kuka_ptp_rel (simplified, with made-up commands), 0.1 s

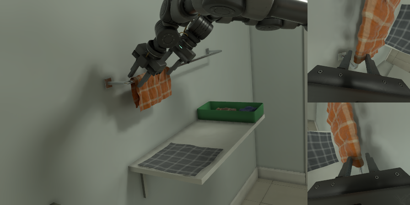R joints 97 -24 -72 26 -56 -30 28, 742 179 1171, 69 27 -68, 70 0 71, 40. L joints 118 41 -121 85 -47 -9 44, 743 372 1164, 71 0 -71, -71 -1 -71, 40. Torso joints 784. Base. Camera 41 1253 1339, 57 -79 -23, -82 -56 -12

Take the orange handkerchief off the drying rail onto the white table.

R: PTP_REL {A1 -0.87, A2 -0.21, A3 3.63, A4 -0.59, A5 1.03, A6 -2.71, A7 -3.67}
R: GRIP(36.9)
L: PTP_REL {A1 -0.16, A2 -0.20, A3 -0.02, A4 -0.41, A5 0.06, A6 0.19, A7 -0.06}
L: GRIP(37.3)
